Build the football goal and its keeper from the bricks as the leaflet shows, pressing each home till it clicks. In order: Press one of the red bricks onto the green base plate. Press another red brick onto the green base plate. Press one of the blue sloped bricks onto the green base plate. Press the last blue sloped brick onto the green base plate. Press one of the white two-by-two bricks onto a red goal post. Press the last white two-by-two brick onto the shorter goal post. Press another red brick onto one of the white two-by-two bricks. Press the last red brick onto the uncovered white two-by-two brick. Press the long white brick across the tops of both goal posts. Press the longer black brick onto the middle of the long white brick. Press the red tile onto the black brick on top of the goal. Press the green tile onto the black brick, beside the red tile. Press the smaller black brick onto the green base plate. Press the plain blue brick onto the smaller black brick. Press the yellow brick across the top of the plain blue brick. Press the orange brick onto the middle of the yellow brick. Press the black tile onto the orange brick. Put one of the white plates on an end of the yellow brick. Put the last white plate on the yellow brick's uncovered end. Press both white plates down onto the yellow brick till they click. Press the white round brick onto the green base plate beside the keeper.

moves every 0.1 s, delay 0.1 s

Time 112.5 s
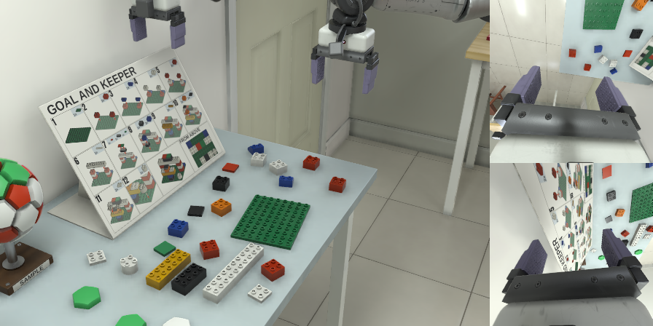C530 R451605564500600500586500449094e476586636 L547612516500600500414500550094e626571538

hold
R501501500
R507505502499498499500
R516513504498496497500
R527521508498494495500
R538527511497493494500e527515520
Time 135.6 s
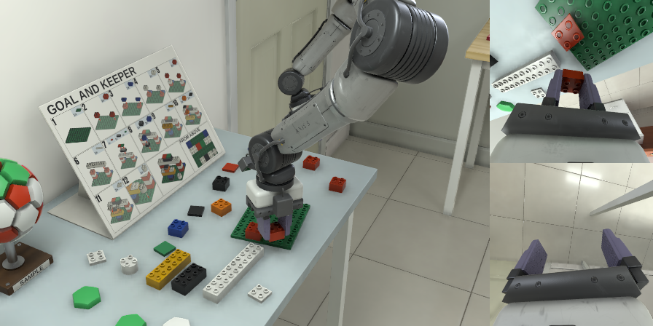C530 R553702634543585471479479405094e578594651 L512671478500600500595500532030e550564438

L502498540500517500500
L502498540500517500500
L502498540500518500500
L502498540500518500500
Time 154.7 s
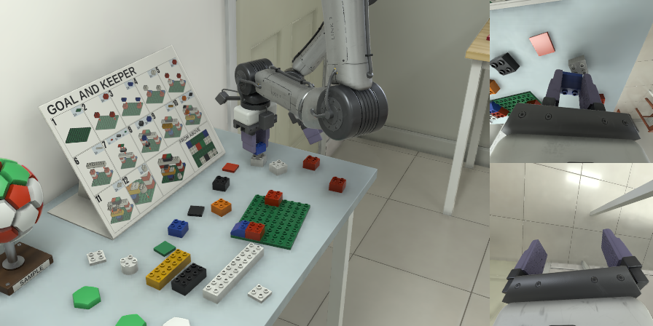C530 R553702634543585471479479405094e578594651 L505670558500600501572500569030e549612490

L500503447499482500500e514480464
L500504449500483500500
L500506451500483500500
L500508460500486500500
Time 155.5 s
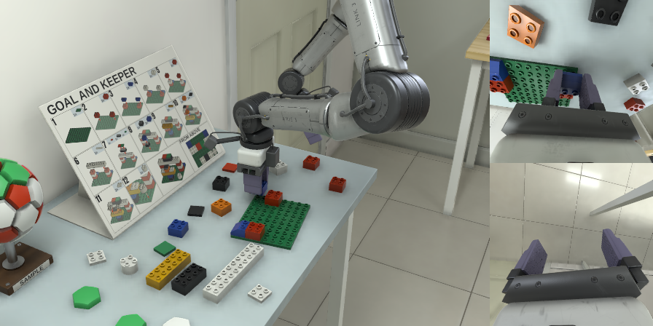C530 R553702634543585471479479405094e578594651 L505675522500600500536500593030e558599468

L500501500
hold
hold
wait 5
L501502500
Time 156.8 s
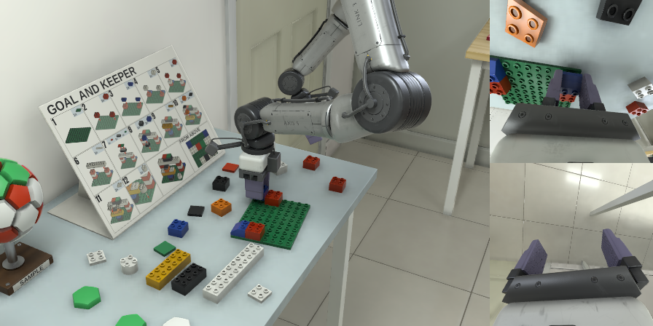C530 R553702634543585471479479405094e578594651 L505678521500600500534500594030e559599469

L500504501
L500505500
L500507500
L500509500
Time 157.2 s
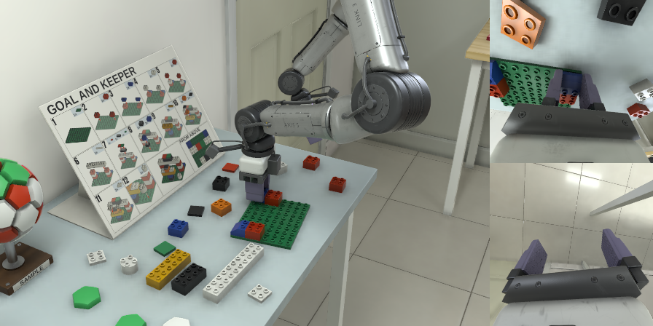C530 R553702634543585471479479405094e578594651 L506679521500600500534500594030e559599469

L500511500
hold
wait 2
L500505500
L500501500500500501511
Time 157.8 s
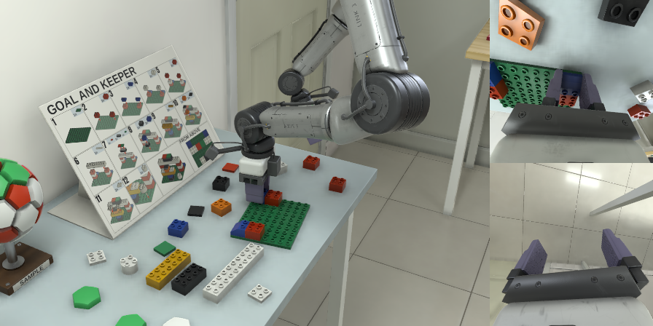C530 R553702634543585471479479405094e578595651 L506680521501600500534500594030e559600470

L500500500
hold
hold
hold
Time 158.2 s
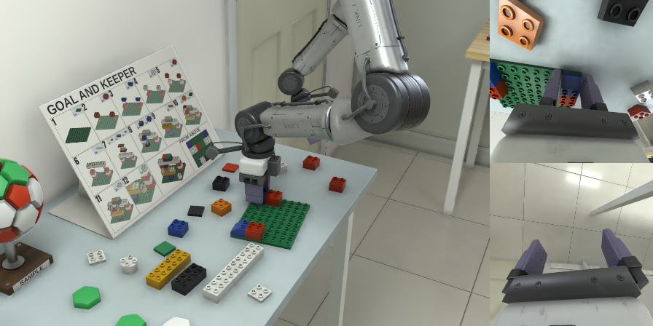C530 R553702634543585471479479405094e578594651 L506680521500600500534500594040e559600470

hold
L500499499
L500495499
L500490500500500500506
L500483502
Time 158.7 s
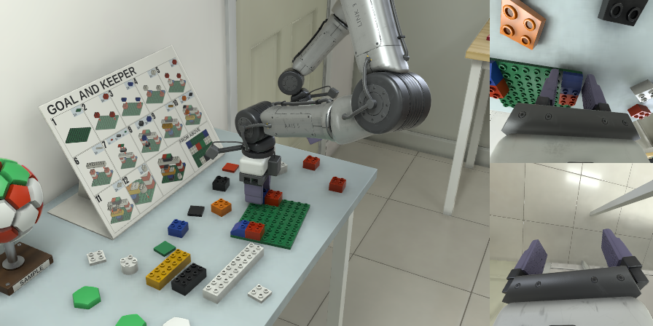C530 R553702634543585471479479405094e578594651 L506679521500600500534500594041e559599469

L500478506
L500479514
L501484522500499500500
L501492534
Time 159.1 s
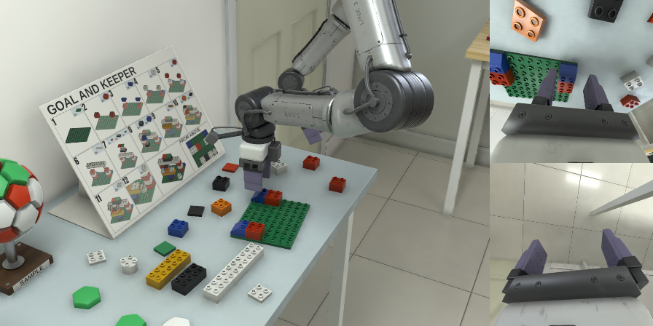C530 R553702634543585471479479405094e578594651 L506671524500600500534500594047e560599468

L501499542500499500500
L500503546
L501504547500499500500
L501505547
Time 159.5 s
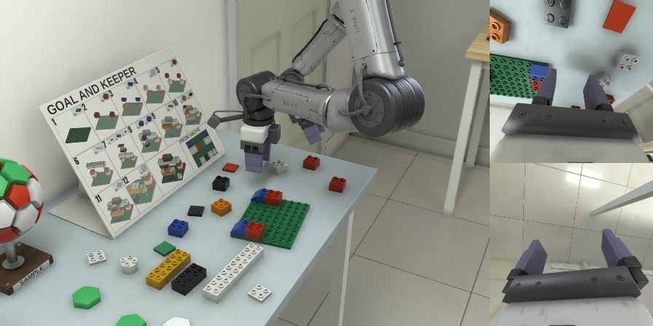C530 R553702634543585471479479405094e578594651 L506669540500600500533500594047e560606480

L501506545500499500500
L500507538500499500500e493512532
L500507530500499500500e493509524
L500506518
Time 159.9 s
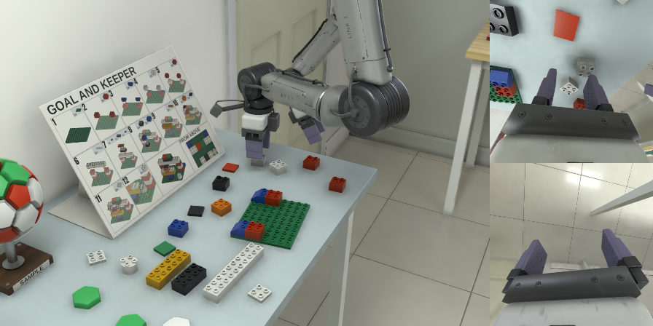C530 R553702634543585471479479405094e578594651 L507672559500600500531500595047e558613496

L500506509
L501504503
hold
hold
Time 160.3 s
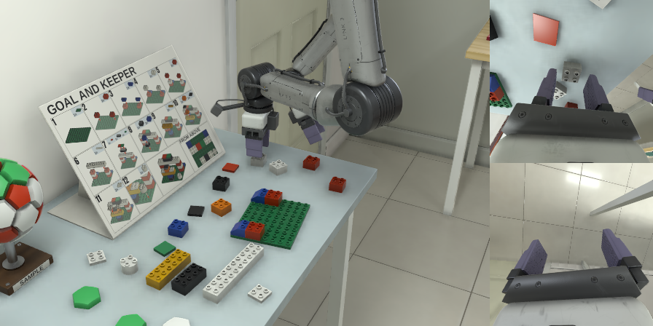C530 R553702634543585471479479405094e578594651 L507674564500600500531500595047e557615501

hold
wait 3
L501509499500499500500
L502517499
L501517499
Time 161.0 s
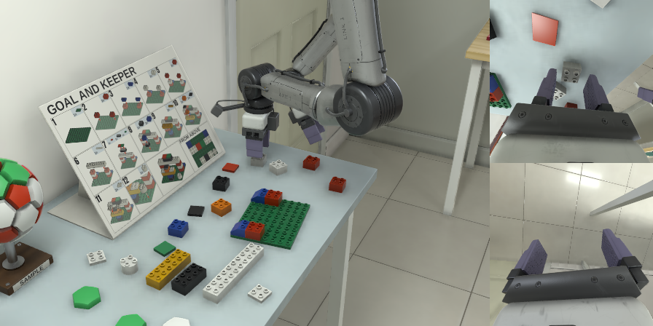C530 R553702634543585471479479405094e578594651 L507676564500600500531500595047e557615501

L500513500
hold
L500502500
hold
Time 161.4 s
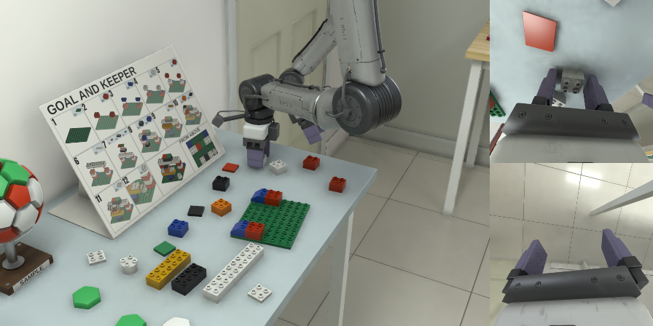C530 R553702634543585471479479405094e578594651 L507681564500600500530500595047e556615502

L500500500500500500460
L500500500500500500460
L500501500500500500460
hold
L500500500
L500499500500500500462
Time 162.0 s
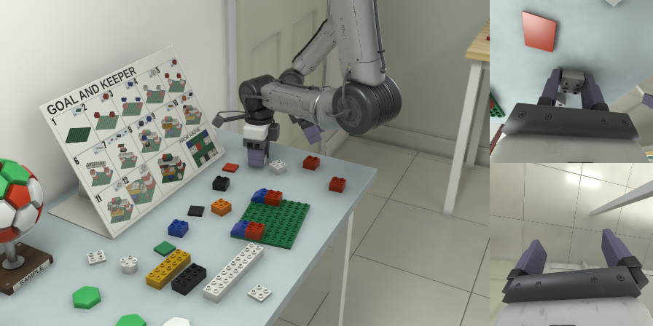C530 R553702634543585471479479405094e578594651 L507682564500600500530500595033e556615502

hold
hold
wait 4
L500496500
L500491499
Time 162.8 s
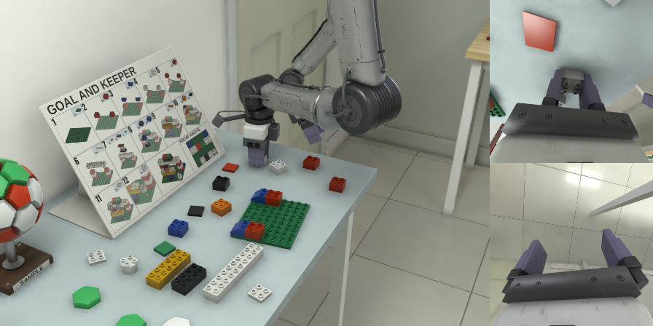C530 R553702634543585471479479405094e578594651 L507681564500600500530500595030e556615502

L501485496
L502481491
L503481481500501500500
L504484471
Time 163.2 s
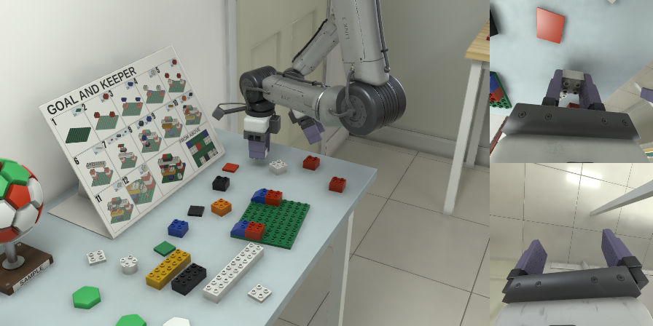C530 R553702634543585471479479405094e578594651 L508674561500600500530500595030e558614499

L506489460500501500500
L508493454500501499500
L508495451
L507496451500501500500e506474456
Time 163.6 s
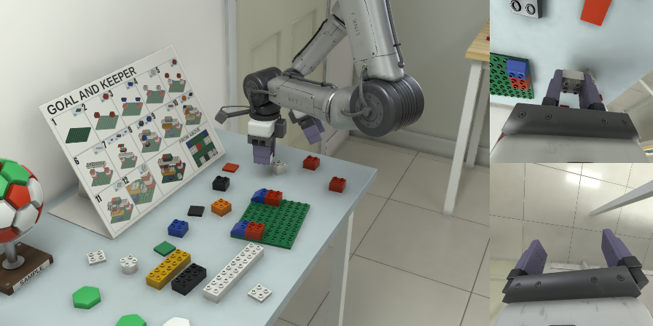C530 R553702634543585471479479405094e578594651 L510670544500600500532500595030e562608485

L508497452e504472457
L507499454499501500500
L506502463499501500500
L504505474500501500500
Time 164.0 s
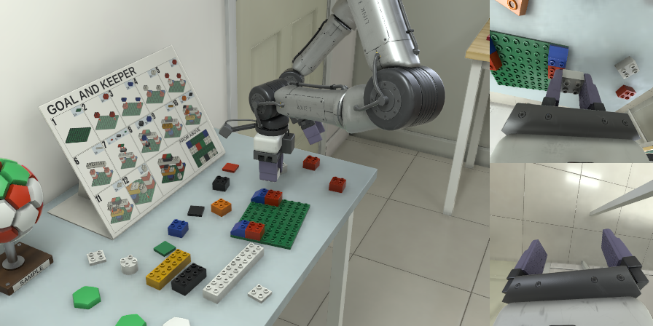C530 R553702634543585471479479405094e578594651 L513669524500600500533500594030e564597468

L503507485
L501507493
hold
hold
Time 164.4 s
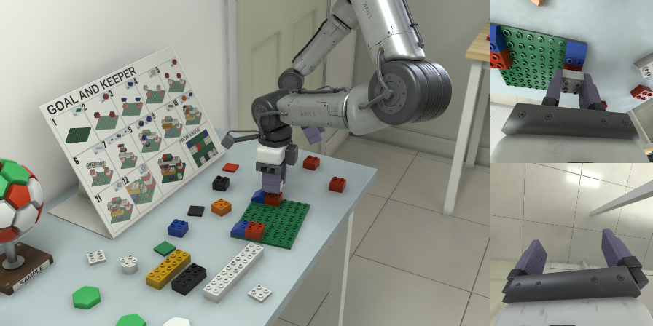C530 R553702634543585471479479405094e578594651 L514672518500600500534500594030e564592463

hold
L500500500
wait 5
L500503500
L500506500501501501500
L500507501
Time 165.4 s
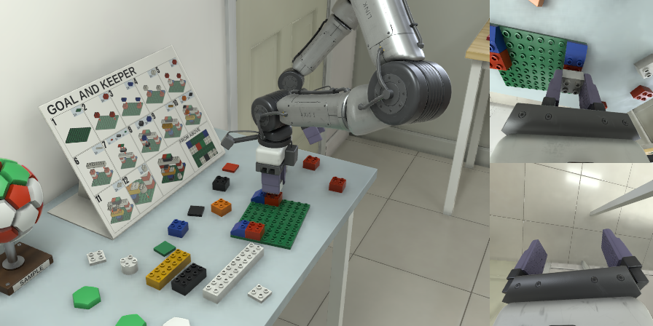C530 R553702634543585471479479405094e578594651 L514672518500600500534500594030e564592463

L501505500500500500500
L500505500
L500507500
L500509500
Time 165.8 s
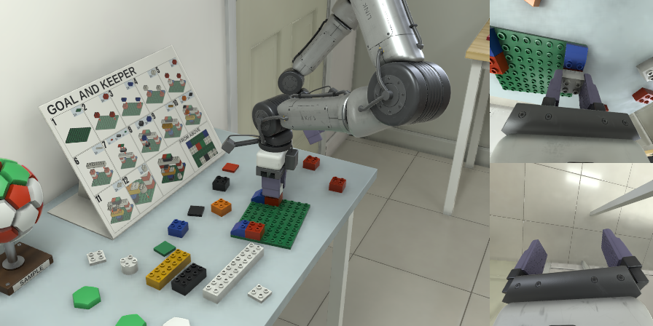C530 R553702634543585471479479405094e578594651 L514674518500600500534500594030e564593463

L500511500
hold
hold
hold
L500505500
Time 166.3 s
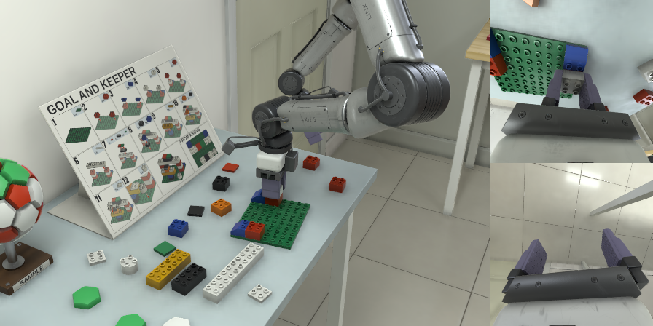C530 R553702634543585471479479405094e578594651 L514675518500600501534500594030e564593464

L500501500500500500511
L500500500
hold
hold
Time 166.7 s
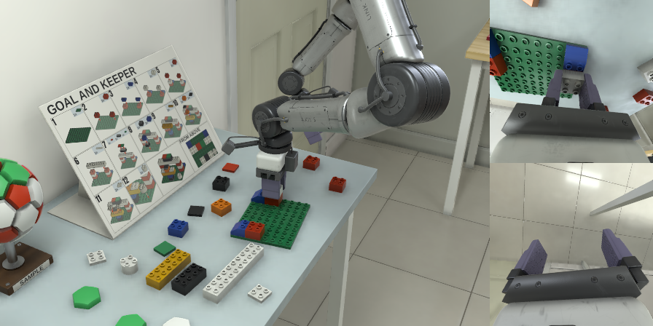C530 R553702634543585471479479405094e578595651 L514675518500600501534499594030e564593464

hold
hold
L500499500
L500496500
L500491500500501500506
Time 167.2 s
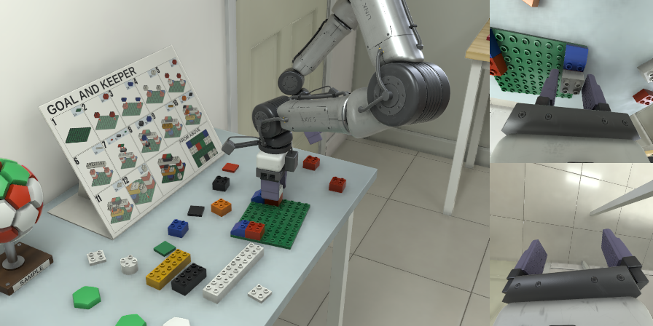C530 R553702634543585471479479405094e578594651 L514675518500600501534500594041e564593464

L500483501500504500500
L500478505500507500500
L501481515500511500500
L503487525500515500500
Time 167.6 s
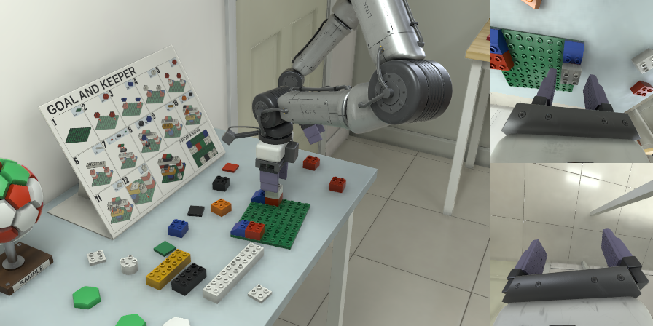C530 R553702634543585471479479405094e578594651 L514669519500600501539500592047e564591462

L504497538500518500500
L505506546500519500500
L505511551500519500500
L505513549499519500500
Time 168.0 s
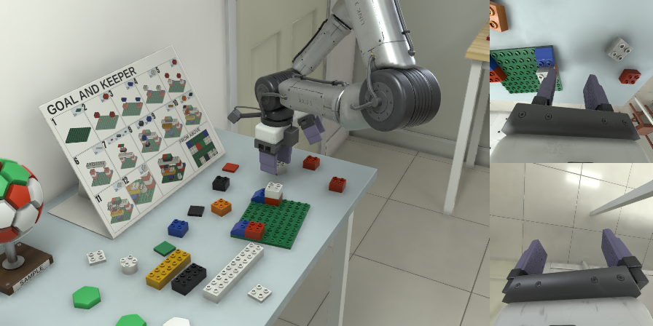C530 R553702634543585471479479405094e578594651 L516667533500600500561500580047e561598469

L505513541499517500500
L504513532500514500500
L503510520501509499500
L501507510500505500500
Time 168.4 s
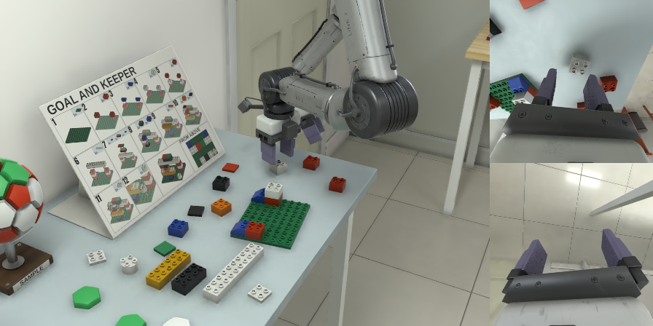C530 R553702634543585471479479405094e578594651 L518672551500600500579501562047e557608482

L500504504500502500500
hold
L500500500
hold
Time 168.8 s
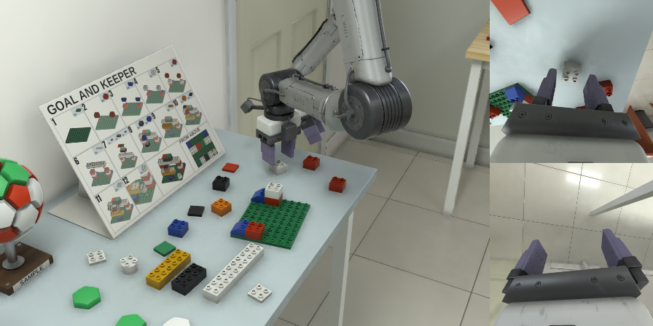C530 R553702634543585471479479405094e578594651 L519674554500600500581500558047e556609484

hold
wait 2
L501509499
L502517499500501500500
L501518499
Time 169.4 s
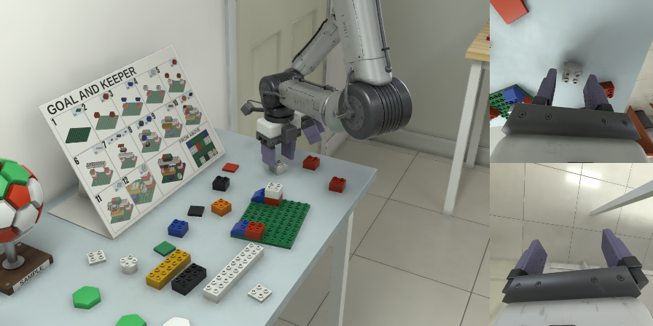C530 R553702634543585471479479405094e578594651 L519677554500600500581500558047e556609484

L500513500
L500507500
hold
hold
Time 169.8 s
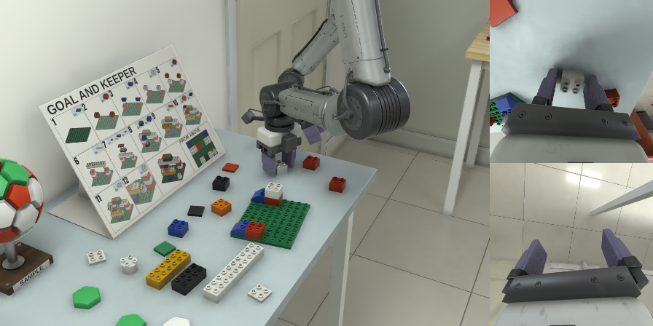C530 R553702634543585471479479405094e578594651 L519681554500600500582500558047e556610486

L500500500500500500460
L500500500500500500460
L500500500500500500460
L500500500500500500460
L500500500500500500464
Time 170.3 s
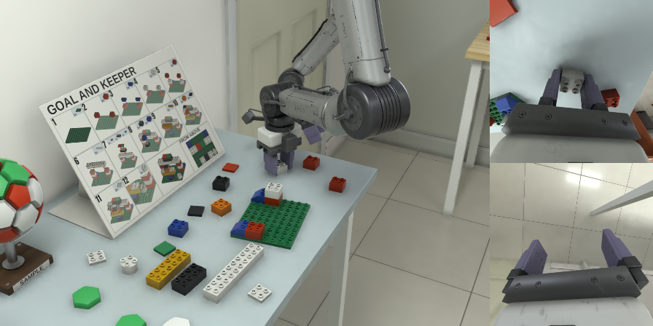C530 R553702634543585471479479405094e578594651 L519681554500600500582500558032e556610486

hold
hold
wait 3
L500495500
L500489499
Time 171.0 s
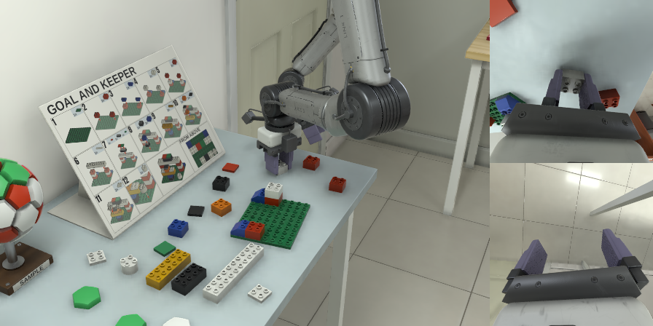C530 R553702634543585471479479405094e578594651 L519681554500600500582500558030e556610486

L500481498500503500500
L499475496500506500500e494495488
L497473489500510500500
L494476478500514500500
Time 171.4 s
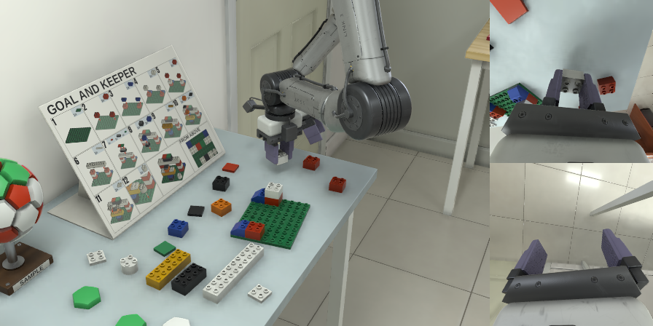C530 R554702634543585471479479405094e578594651 L519672553500600500585500553030e555608482

L492484465500517500500
L489491455500519500500
L488496448500519500500
L487499445500519500500
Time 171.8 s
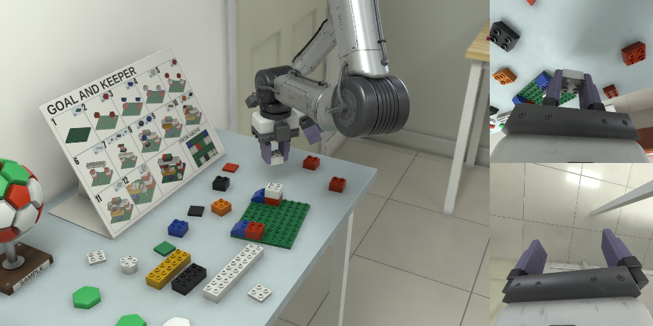C530 R553702634543585471479479405094e578594651 L515666537500600500596500529030e550601468

L488500445500519500500
L488500445500519500500
L488500445500519500500
L487500445499519500500
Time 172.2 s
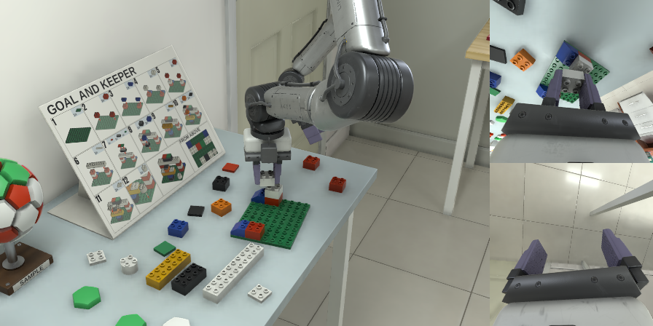C530 R553702634543585471479479405094e578594651 L510666514500600500600500501030e545585451

L488502448499519500500
L489504454500518500500
L492508466500515500500
L495511476500511500500
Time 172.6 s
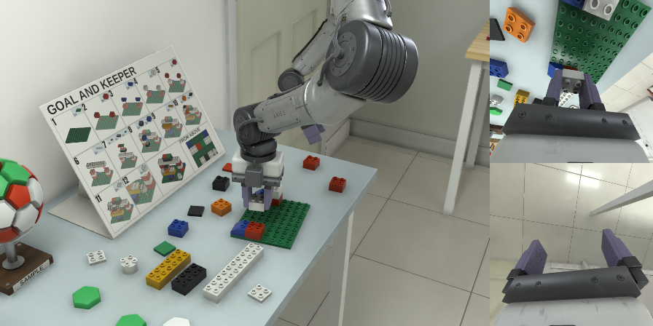C530 R553702634543585471479479405094e578594651 L504667493500600500597500475030e542572441

L498512489500507500500
L499510496500504500500
L500505500
hold
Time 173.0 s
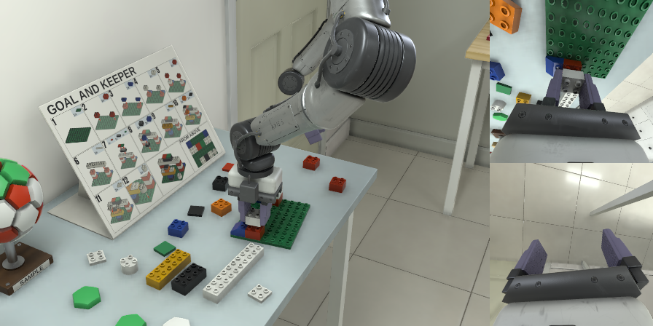C530 R553702634543585471479479405094e578594651 L503672488500600500594500466030e541571441

hold
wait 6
L499503500
L499506499
L500506500
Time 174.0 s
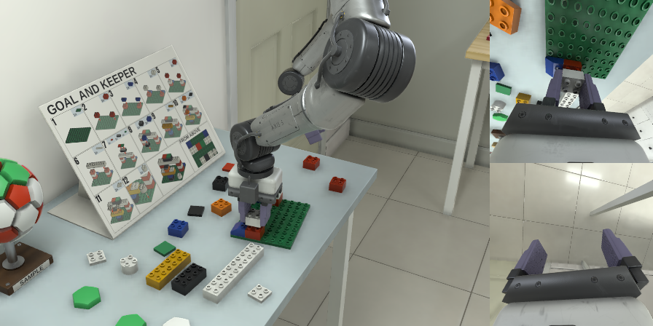C530 R553702634543585471479479405094e578594651 L503672488500600500594500466030e541571441

L500505500
L500505500
L500507500
L500509500
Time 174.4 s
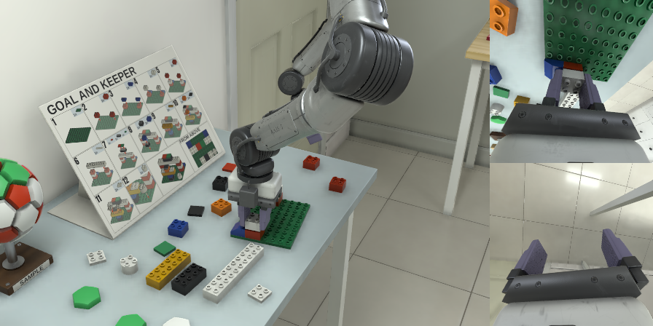C530 R553702634543585471479479405094e578594651 L503674488500600500594500466030e541572442

L500510500
hold
L500509500
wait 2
L500505500
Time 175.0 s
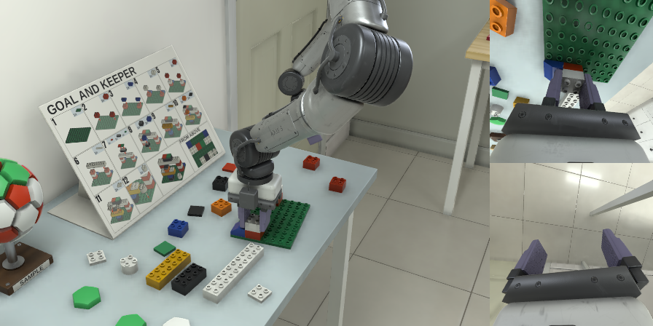C530 R553702634543585471479479405094e578594651 L503675488500600500594500466030e541573442

L500501500499500500511
L500500500
hold
hold
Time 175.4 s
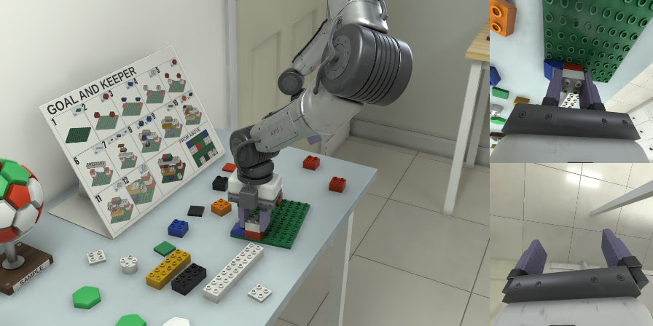C530 R553702634543585471479479405094e578594651 L503675488500600500594500466031e541573442

hold
hold
L500499500
L500495500
L500490500500500500506
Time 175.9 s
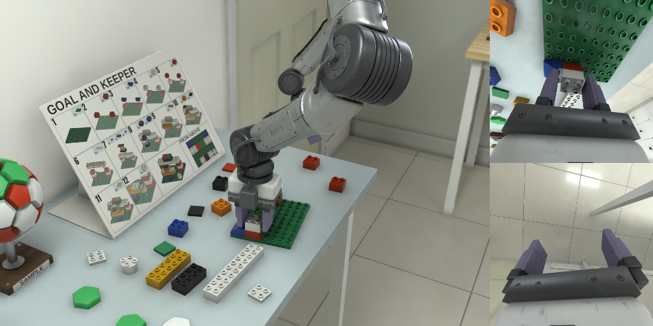C530 R553702634543585471479479405094e578594651 L503675488500600500594500466041e541573442

L501483501
L504478503
L510479509500501500500
L518485516
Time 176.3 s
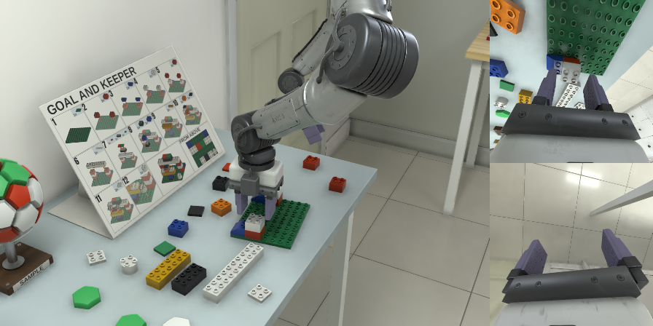C530 R553702634543585471479479405094e578594651 L504667489500600499594500466047e542569440

L527494525501501500500
L532501531500501500500
L535505534500502500500
L536507535
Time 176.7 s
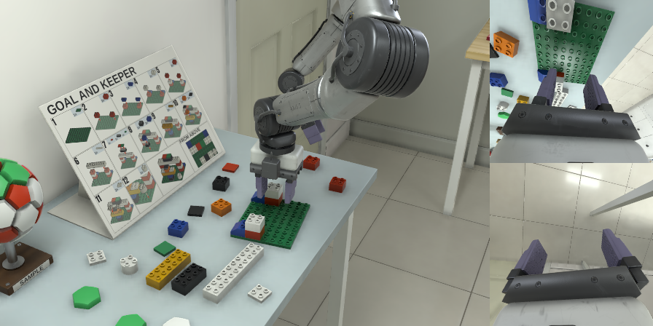C530 R553702634543585471479479405094e578594651 L516665500500600499593500464047e546570440

L537507535
L536507535500501500500
L536507535500502500500
L536507535
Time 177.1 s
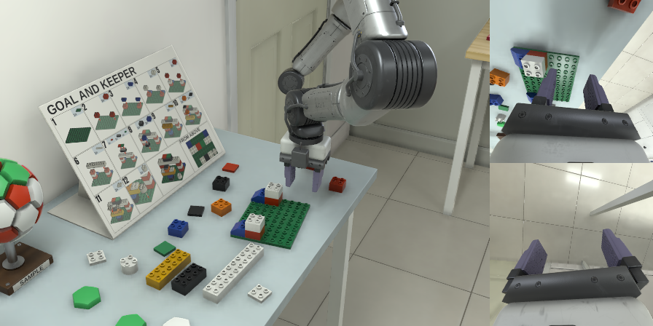C530 R553702634543585471479479405094e578594651 L532668515500600500592500462047e552579447

L536507534500501499500
L535508533500501499500
L529509528500501500500
L523509521500501500500
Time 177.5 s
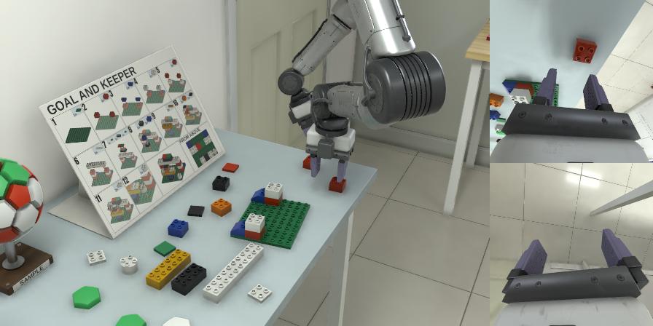C530 R553702634543585471479479405094e578594651 L547671529500600500592500460047e559587456

L514507513500501500500e503509510
L508506507
hold
hold
